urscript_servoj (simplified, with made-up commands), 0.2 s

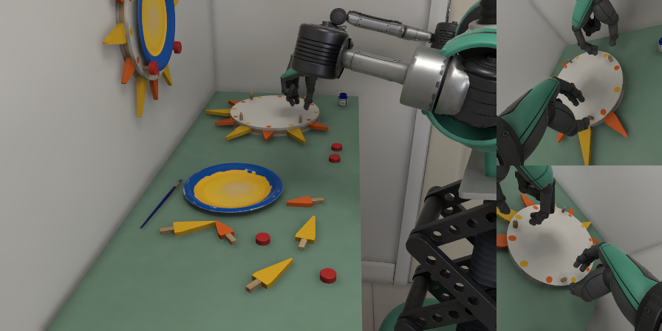R joints 63 60 -42 88 82 -67 -18, 597 -317 85, 0 0 -100, 81 58 0, 31, tips 15 24 124, 24 70 126, 6 70 125, -10 40 66, -21 39 60. L joints 110 4 -104 83 66 -58 65, 542 -157 83, 0 -1 -100, -90 43 0, 32, tips 15 -23 124, 24 -70 125, 6 -70 125, -10 -40 66, -22 -39 59. Torso joints 190. Base. Camera 18 1131 603, 42 -78 -46, -89 -46 -3
right: servoj([1.0932, 1.0457, -0.7286, 1.5412, 1.4313, -1.1767, -0.3223])
right: rq_move(173)
right: set_thumb([0.015, 0.024, 0.124])
right: set_index([0.024, 0.070, 0.126])
right: set_middle([0.006, 0.070, 0.125])
right: set_ring([-0.010, 0.040, 0.066])
right: set_little([-0.021, 0.039, 0.060])
left: servoj([1.9175, 0.0658, -1.8140, 1.4570, 1.1584, -1.0054, 1.1403])
left: rq_move(170)
left: set_thumb([0.015, -0.023, 0.124])
left: set_index([0.024, -0.070, 0.125])
left: set_middle([0.006, -0.070, 0.125])
left: set_ring([-0.010, -0.040, 0.066])
left: set_little([-0.022, -0.039, 0.059])
set_torso([0.190])
set_base([0.000, 0.000, 0.0000])

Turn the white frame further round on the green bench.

right: rq_move(170)
right: set_thumb([0.015, 0.023, 0.124])
right: set_middle([0.006, 0.071, 0.125])
left: servoj([1.9263, 0.0484, -1.8178, 1.4498, 1.1477, -1.0460, 1.2145])
left: set_thumb([0.016, -0.023, 0.125])
left: set_index([0.023, -0.070, 0.125])
left: set_ring([-0.010, -0.040, 0.065])
left: set_little([-0.021, -0.039, 0.059])
set_base([0.000, 0.000, 0.0002])
